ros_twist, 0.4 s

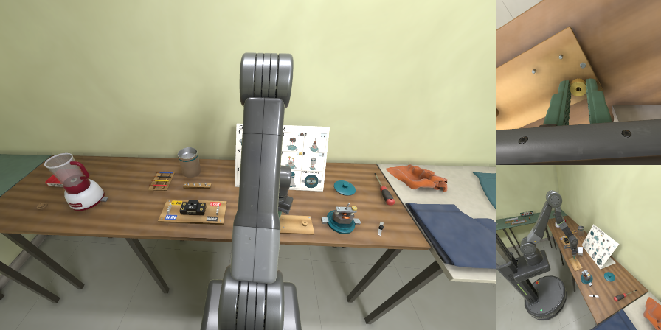R 438 -88 26, 0 0 -100, 39 92 0, 18. Base. Camera -83 3 738, 76 3 -64, 4 -100 0

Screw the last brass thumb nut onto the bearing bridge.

twist: {linear: {x: -0.001, y: -0.013, z: 0.064}, angular: {x: 0.00, y: 0.00, z: 0.07}}
gripper: {position: 0.013}
cmd_vel: {linear: {x: 0.000, y: 0.000}, angular: {z: 0.000}}
